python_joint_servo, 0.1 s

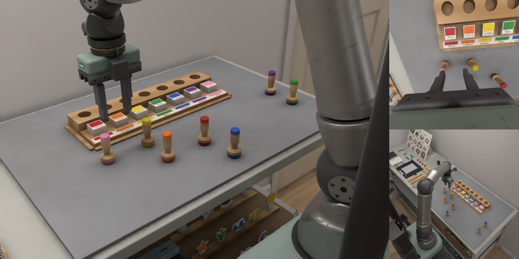R joints -18 12 10 102 -2 66 29, 450 209 980, 0 0 -100, 0 -100 0, 43. Torso joints 401. Camera -229 556 1371, 67 -54 -51, -64 -77 -1
arm.servo_j([-0.322, 0.212, 0.174, 1.780, -0.042, 1.153, 0.512])
arm.gripper.move(0.043)
torso.move(0.401)

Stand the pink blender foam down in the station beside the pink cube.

arm.servo_j([-0.371, 0.236, 0.197, 1.766, -0.049, 1.143, 0.585])
